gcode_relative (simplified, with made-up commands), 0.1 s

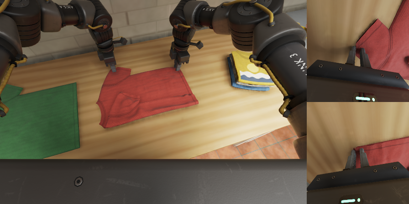R 648 -124 14, 0 0 -100, -96 -30 0, 13. L 640 206 15, 1 0 -100, -96 -29 0, 14. Base. Head 0 60. Camera 116 0 578, 50 0 -87, 0 -100 0

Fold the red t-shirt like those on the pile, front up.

T1 G91 G1 X-0.2 Y-0.2 Z-0.4 A0.0 B0.0 C0.0 S11.7
T2 G91 G1 X0.0 Y0.0 Z0.0 A0.0 B-0.2 C0.0 S12.4
